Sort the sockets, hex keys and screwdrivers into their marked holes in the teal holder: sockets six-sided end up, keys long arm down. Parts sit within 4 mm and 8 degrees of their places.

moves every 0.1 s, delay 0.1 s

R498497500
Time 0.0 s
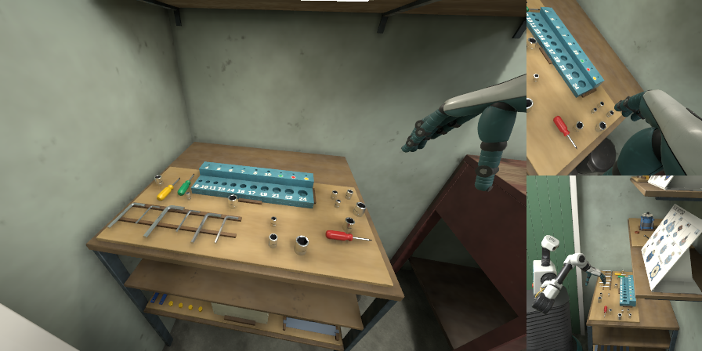C535 R575542316500600500471500596096t515488623i521606624m504606625r487607622l472604602e625541243 E484527

Rm500498500
Ri498500500m500481499r500489501l500498501
Ri496500500m500456485r500458494l502476507
Ri495500500m502446462r502437467l506446496
Rm502461457r503451448l507440468
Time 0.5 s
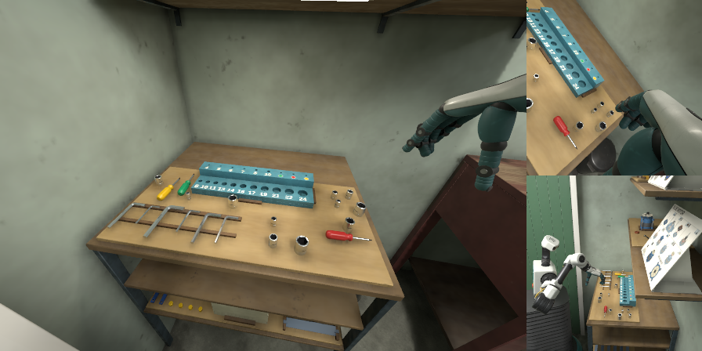C535 R575542316500600500471500596085t515488623i518605624m504571616r487575619l473588608e625541243 E484527

Ri498500500m502484470l505463455
Rl501490466
Rm500499494
Rm500500496r500500498l500502495
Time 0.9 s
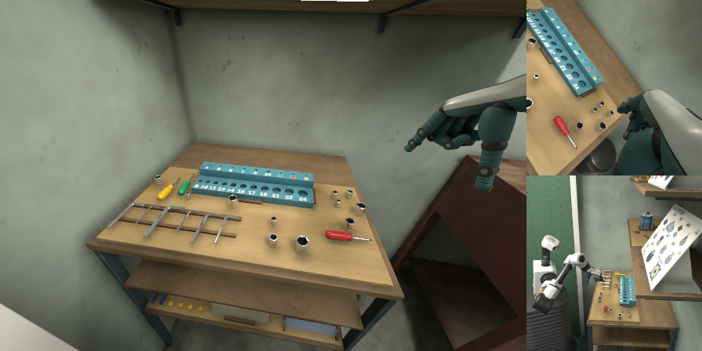C535 R575542316500600500471500596072t515488623i515605624m506544578r490539571l478538564e625541243 E484527

R498495499m500500497r500501496l501501497e500501502
R498491499r500501496e500495500
R498485499r500500498l500500499e501487497
R498480499r500500499e500479494
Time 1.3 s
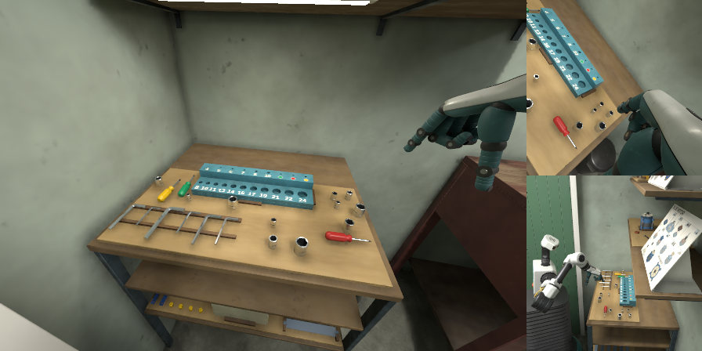C535 R575542316500600500471500596072t515488623i515606624m506544574r490540567l479539560e625541243 E484527

R498476499501500500500e500471491
R498472499e495456480
R497471500e492452478
R497473500e496463488
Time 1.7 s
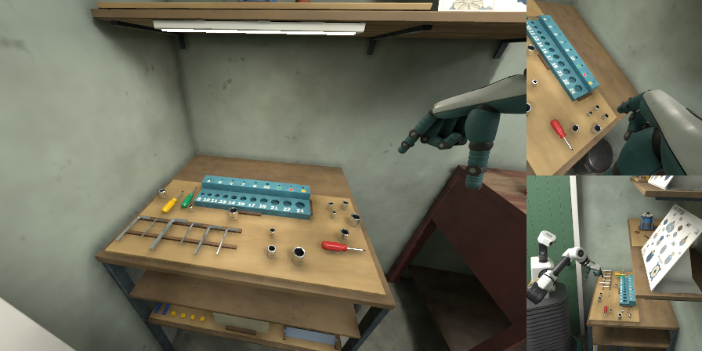C533 R574541320500600500471500596072t515488623i515606624m506544574r490540566l479539560e622536241 E484527

R498476501e501476498
R499478502e502479500
R498479502e502480500
R497478501e501477499
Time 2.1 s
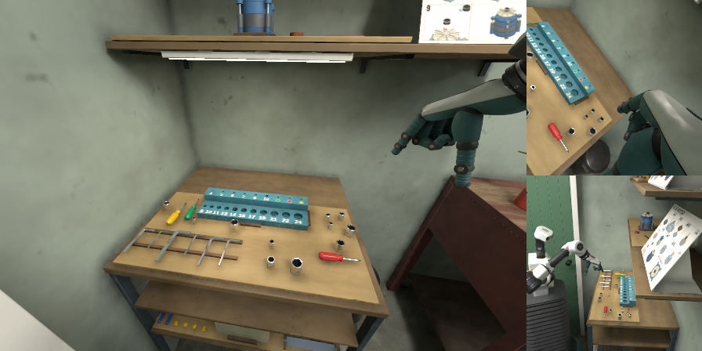C531 R572542324500600501471499596072t515488623i515606624m506544574r490540566l479539560e619530240 E484527

R497478500e502479500
R498477500e501478499
R498478501e501479500
R498480501e501481501
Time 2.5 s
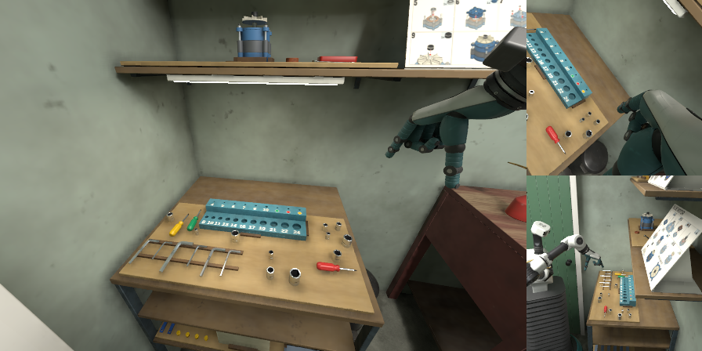C530 R571543328500600501471499596072t515488623i515606624m506544574r490540566l479539560e617528241 E484527

R498480501e502481501
R498480501e502482502
R497479501e501480501
R497480501e502482503
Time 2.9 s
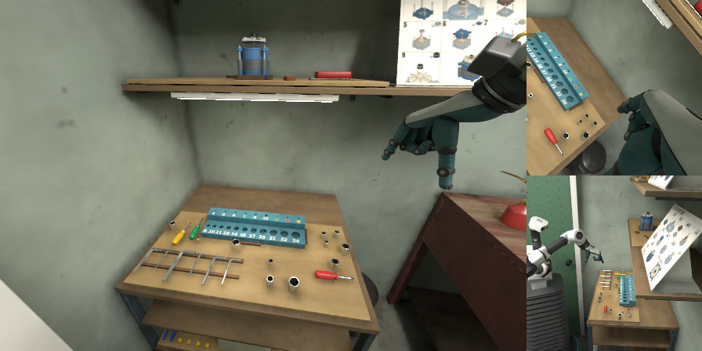C529 R570544330500600501471499596072t515488623i515606624m506544574r490540566l479539560e616526242 E484527

R498480501e503483503
R498480502e502483503
R498480502e503484503
R498481501499500500500e504485504
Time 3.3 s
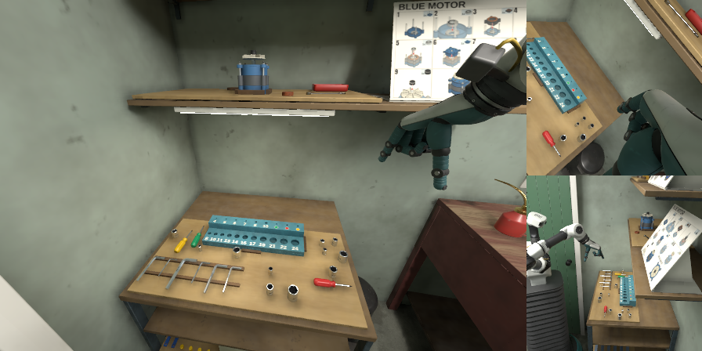C528 R570544332500600501471499596072t515488623i515606624m506544574r490540566l479539560e615525243 E484527

R498480501e504484504
R497480501e505486505
R497482501e509494509
R498487501e509500510
